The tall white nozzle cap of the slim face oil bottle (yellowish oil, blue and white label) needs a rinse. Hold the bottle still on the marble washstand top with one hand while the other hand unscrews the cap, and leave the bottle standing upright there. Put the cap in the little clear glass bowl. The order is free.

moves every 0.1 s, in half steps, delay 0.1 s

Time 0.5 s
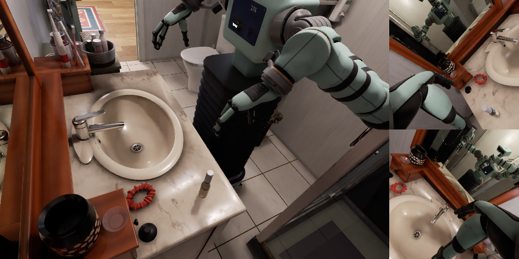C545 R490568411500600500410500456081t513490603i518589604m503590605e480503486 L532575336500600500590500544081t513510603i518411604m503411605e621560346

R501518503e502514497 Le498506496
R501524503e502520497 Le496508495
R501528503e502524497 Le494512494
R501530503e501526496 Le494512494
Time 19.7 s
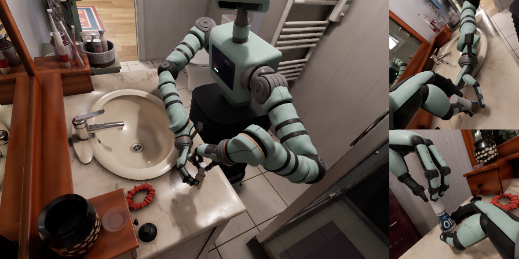C545 R521641339572537441437499422021t517524604i521557606m507557605e485616453 L522622338500600500587500451010t511473604i521453605m505448605e601615339

hold
L500498500m498516491
hold
hold
Lm500514493
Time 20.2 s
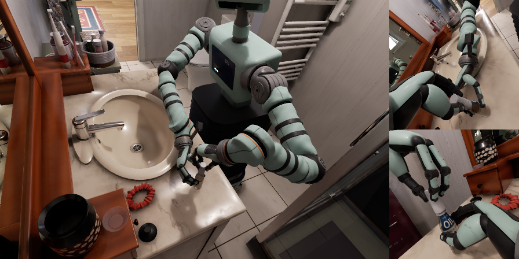C545 R521641339572537441437499422021t517524604i521557606m507557605e485616453 L521622338500600500587500451010t512473604i521453605m504449605e601615339

hold
L500498500500490500500
L500498500500476500500
L502498501500466500500
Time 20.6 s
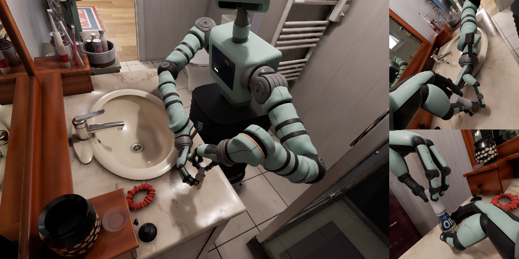C545 R521641339572537441437499422021t517524604i521557606m507557605e485616453 L521622338500600500588500453009t512472604i522452605m503449604e601615339

L502498501500460500500e516508508
L500498500500458500500t506476489i496511496m501515493
L500498500500458500500
L501496498500468500500t495486494i498508497m502512495
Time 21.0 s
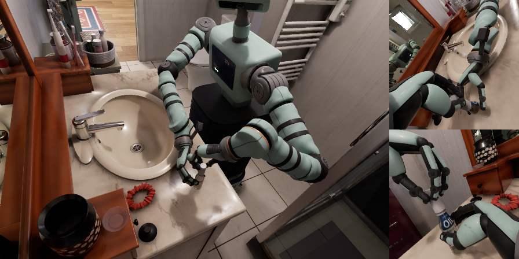C545 R521641339572537442437499422021t518524604i521558606m507557605e486615453 L521622338500600500598500480000t521463601i520457603m503450604e605615341

L502496501500486500500i498510496
Lt495489495m501508497
Lt496488494i497512495
Lm500509496
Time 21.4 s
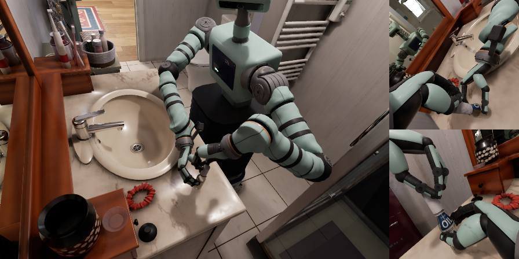C545 R522641339572537441437499422021t518524604i521558606m507557605e486616453 L521622338500600500600500495000t520459600i520454605m504455603e607615341

L501498498500488500500t496489495
L500498500500466500500e509494501
L502498501499444497500i496514494
L502498501499428497500e515460496
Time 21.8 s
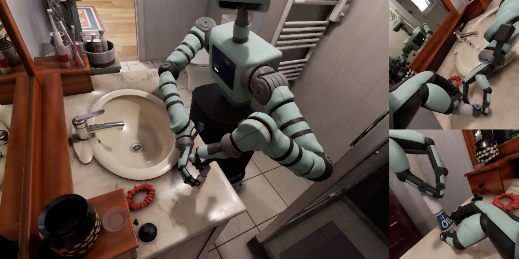C545 R522641339572537442438498422021t518524604i522558606m507557605e486616453 L521622338500600500599500513000t518459600i521454605m506457603e609611341

L502498501500416500500
L502496501500408500500
L502496501498402499500i499515494e478362486
R491510503 L502498501498400499500
